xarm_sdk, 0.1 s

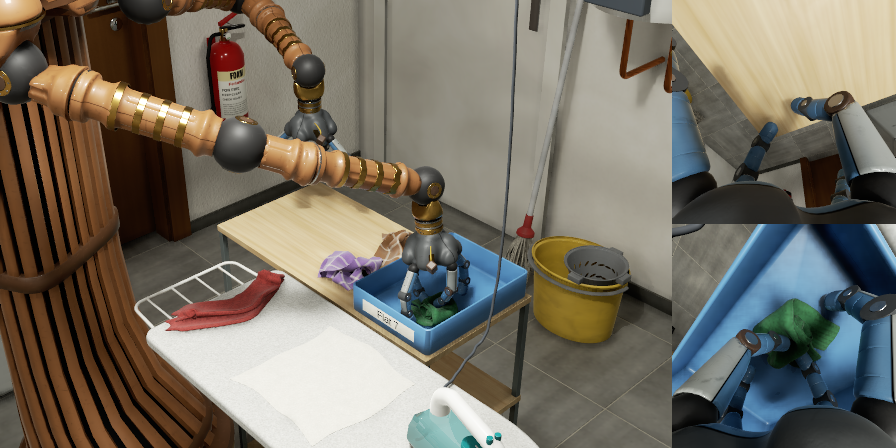R 851 75 895, 15 -8 -99, -87 46 -17, 16, tips 0 -2 173, 80 0 179, 0 34 179, -80 0 179. L 417 412 979, 0 0 -100, -15 -99 0, 34, tips 0 27 179, 146 0 157, 0 -27 179, -146 0 158. Base. Camera 1269 -1575 2124, -32 80 -52, 93 36 -2
right.set_servo_cartesian([850.5, 74.8, 894.6, -170.3, 0.0, -118.1])
right.set_gripper_position(72)
right.move_thumb(0.0, -1.7, 172.6)
right.move_index(79.6, 0.0, 178.8)
right.move_middle(0.2, 34.3, 178.5)
right.move_ring(-79.7, 0.0, 178.6)
left.set_servo_cartesian([416.8, 412.3, 978.9, -179.9, 0.1, -8.8])
left.set_gripper_position(148)
left.move_thumb(0.0, 26.7, 178.7)
left.move_index(146.0, 0.0, 157.5)
left.move_middle(-0.3, -26.8, 179.3)
left.move_ring(-145.7, 0.0, 157.7)
base.move(0.0, 0.0, 0.0)

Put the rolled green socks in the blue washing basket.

right.set_servo_cartesian([848.5, 76.0, 902.9, -171.5, 0.2, -118.1])
right.move_thumb(0.0, -1.9, 172.7)
right.move_index(80.1, 0.0, 178.8)
right.move_middle(0.2, 33.9, 178.6)
right.move_ring(-80.4, 0.0, 179.0)
left.set_servo_cartesian([416.7, 412.2, 979.0, -179.8, 0.1, -8.8])
left.set_gripper_position(149)
left.move_index(146.4, 0.0, 157.4)
left.move_middle(-0.3, -26.7, 179.3)
left.move_ring(-146.0, 0.0, 157.4)
